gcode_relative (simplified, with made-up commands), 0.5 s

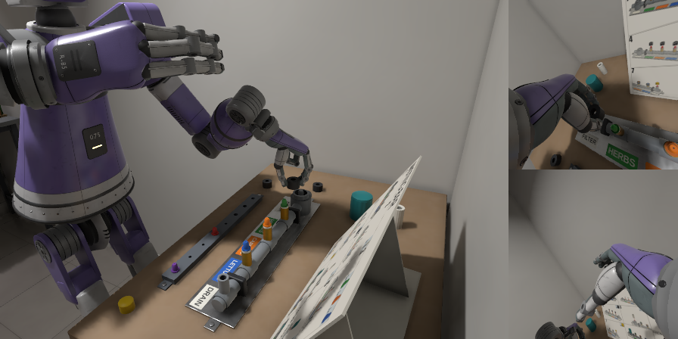R 416 -106 1316, 4 97 -24, 95 4 30, 96, tips 15 -12 123, 21 106 124, 4 106 125, -13 107 122. L 430 240 992, 1 0 -100, -73 -68 -1, 25, tips 14 -26 124, 25 -66 125, 6 -66 125, -10 -42 56. Base. Camera 712 -427 1356, -46 78 -42, 87 49 -4

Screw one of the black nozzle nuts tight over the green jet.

T2 G91 G1 X-7.6 Y-19.2 Z-30.3 A0.0 B0.0 C0.0 S10.2
T2 M100 (thumb) 1.6 0.0 0.2
T2 M100 (ring) 0.0 -1.0 0.1
